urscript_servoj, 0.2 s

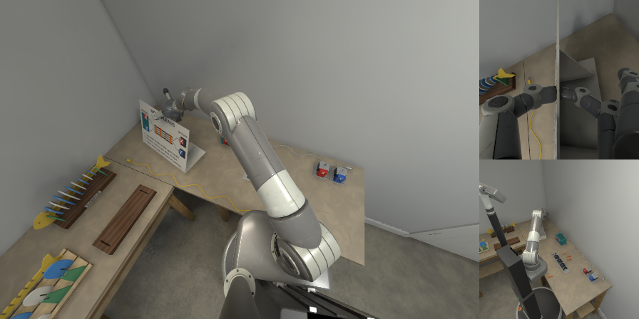R joints -41 59 3 63 56 35 24, 616 697 1054, 13 78 -61, 78 -46 -43, 0, tips 0 -13 157, 30 99 175, 0 7 159, -30 99 175. Torso joints 839. Base. Camera 8 167 1693, 52 8 -85, 15 -99 0
servoj([-0.7151, 1.0231, 0.0559, 1.0936, 0.9769, 0.6196, 0.4167])
rq_move(255)
set_thumb([0.000, -0.013, 0.157])
set_index([0.030, 0.099, 0.175])
set_middle([0.000, 0.007, 0.159])
set_ring([-0.030, 0.099, 0.175])
set_torso([0.839])
set_base([0.000, 0.000, 0.0000])

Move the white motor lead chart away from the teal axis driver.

servoj([-0.6722, 1.0650, 0.0732, 1.0451, 0.9749, 0.6929, 0.4036])
set_thumb([0.000, -0.002, 0.150])
set_middle([0.000, -0.014, 0.146])
set_base([0.000, 0.000, -0.0002])
